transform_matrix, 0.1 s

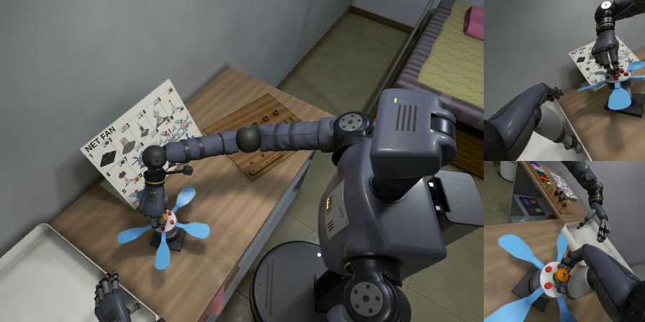R 621 -23 155, 0 0 -100, -3 100 0, 21, tips 16 28 124, 24 65 125, 6 64 125, -10 43 57, -22 41 52. L 668 213 151, 16 -54 -82, -67 55 -50, 96, tips 15 12 123, 21 -106 124, 4 -106 125, -12 -107 122, -28 -104 102. Base. Camera 358 361 1088, 2 -57 -82, -99 -11 5
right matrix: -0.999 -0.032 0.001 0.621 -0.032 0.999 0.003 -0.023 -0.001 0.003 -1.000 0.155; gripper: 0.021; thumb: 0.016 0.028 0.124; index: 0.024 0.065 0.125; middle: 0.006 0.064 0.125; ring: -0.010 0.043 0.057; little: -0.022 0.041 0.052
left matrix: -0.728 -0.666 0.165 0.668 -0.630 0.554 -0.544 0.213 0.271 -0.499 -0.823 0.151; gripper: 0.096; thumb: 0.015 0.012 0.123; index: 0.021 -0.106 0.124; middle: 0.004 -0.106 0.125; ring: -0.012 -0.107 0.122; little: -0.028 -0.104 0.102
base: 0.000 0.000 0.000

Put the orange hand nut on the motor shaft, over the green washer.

right matrix: -0.992 0.123 0.002 0.620 0.123 0.992 0.004 -0.023 -0.001 0.005 -1.000 0.152; gripper: 0.005; thumb: 0.019 0.051 0.116; index: 0.022 0.053 0.121; middle: 0.005 0.053 0.120; little: -0.021 0.041 0.052
